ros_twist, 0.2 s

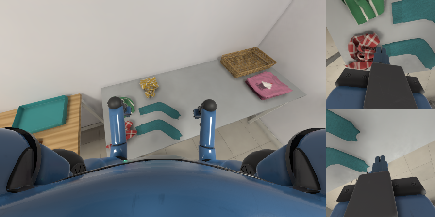R 445 -249 972, 17 0 -98, 0 -100 0, 1. L 454 260 983, 17 0 -98, 1 -100 0, 2. Base. Head 0 60. Camera 97 1 1700, 50 0 -87, 0 -100 0

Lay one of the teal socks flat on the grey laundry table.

right_twist: {linear: {x: 0.000, y: 0.000, z: 0.000}, angular: {x: 0.00, y: 0.00, z: 0.00}}
right_gripper: {position: 0.006}
left_twist: {linear: {x: 0.000, y: 0.000, z: 0.000}, angular: {x: 0.00, y: 0.00, z: 0.00}}
left_gripper: {position: 0.006}
cmd_vel: {linear: {x: -0.018, y: 0.032}, angular: {z: 0.01}}
head: {pan: 0.00, tilt: 0.00}
